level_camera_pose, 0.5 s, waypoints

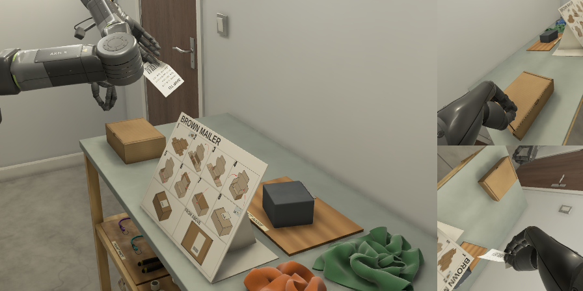R -201 351 1458, 73 61 -31, -2 47 88, 0, tips 15 44 124, 21 54 125, 5 49 125, -12 47 122, -27 49 109. L -414 600 1775, 14 96 -26, -99 14 -1, 0, tips 13 -40 123, 22 -49 125, 4 -49 125, -13 -51 122, -28 -53 109. Base. Camera 1571, 0 39 92, 100 1 0
R450588614573561469498547588000t500500500i500500500m500500500r500500500l500500500 L396650694514596474401514499000t500500500i500500500m500500500r500500500l500500500 B500500500

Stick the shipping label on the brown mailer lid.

Rt500504498i499495498m500497499r500501500l500501500 Lt500498499i500497500m500501499 B566603381
